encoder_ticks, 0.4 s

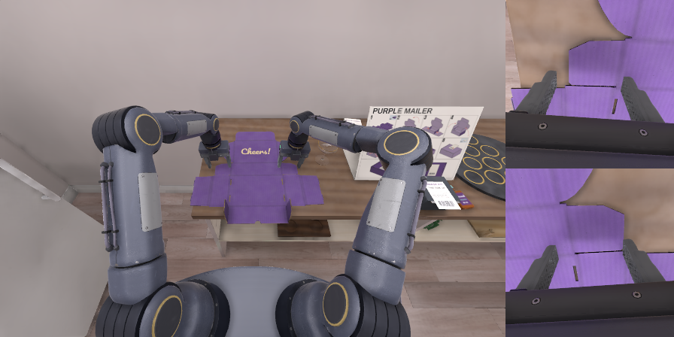R joints 16 61 36 72 -53 67 33, 586 -156 845, -1 7 -100, 1 -100 -7, 75. L joints -6 55 -2 73 -17 55 15, 586 141 846, 0 -7 -100, 0 -100 7, 75. Torso joints 504. Base. Head 0 52. Camera 50 0 1510, 61 0 -79, 0 -100 0
2228,2738,2461,2870,1444,2809,2418,75,1975,2679,2022,2873,1851,2668,2223,75,504,0,0,2048,2048,2640

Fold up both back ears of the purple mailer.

2226,2743,2458,2859,1442,2807,2413,75,1972,2688,2018,2859,1848,2672,2224,75,504,0,0,2048,2047,2640
